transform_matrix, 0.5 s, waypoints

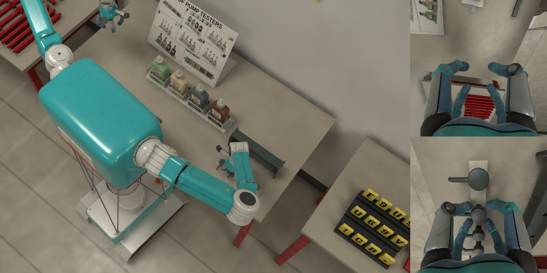R 307 -414 39, 1 0 -100, 77 -64 0, 35, tips 0 -23 123, 26 0 123, 0 25 123, -25 0 123. L 351 362 277, -1 1 -100, -49 -87 0, 50, tips 0 31 123, 31 0 123, 0 -32 123, -32 0 123. Base. Camera -311 -728 1796, 33 26 -91, 69 -72 4
right matrix: 0.636 0.772 0.007 0.307 0.772 -0.636 0.002 -0.414 0.006 0.004 -1.000 0.039; gripper: 0.035; thumb: 0.000 -0.023 0.123; index: 0.026 0.000 0.123; middle: 0.000 0.025 0.123; ring: -0.025 0.000 0.123
left matrix: 0.872 -0.490 -0.011 0.351 -0.490 -0.872 0.006 0.362 -0.013 0.000 -1.000 0.277; gripper: 0.050; thumb: 0.000 0.031 0.123; index: 0.031 0.000 0.123; middle: 0.000 -0.032 0.123; ring: -0.032 0.000 0.123
base: 0.000 0.000 0.000

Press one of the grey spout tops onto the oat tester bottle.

right gripper: 0.018; thumb: 0.000 -0.016 0.123; index: 0.017 0.000 0.123; middle: 0.000 0.018 0.123; ring: -0.018 0.000 0.123
left thumb: 0.000 0.032 0.123; middle: 0.000 -0.031 0.123
